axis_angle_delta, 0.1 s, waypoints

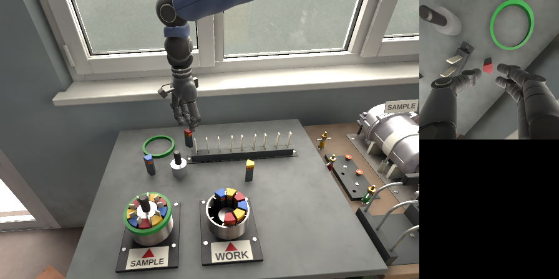R 924 -176 103, 0 0 -100, 100 3 0, 30, tips 0 -27 177, 15 26 178, -15 25 178. Base. Camera 281 110 593, 67 -39 -63, -53 -85 -4

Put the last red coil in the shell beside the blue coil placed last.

position: -0.1 0.0 -0.1; rotation: 0.10 0.11 0.99 0.3; thumb: 0.0 0.0 0.0; index: 0.0 0.0 0.0; middle: 0.0 0.0 0.0
base: 0.0 0.0 0.0
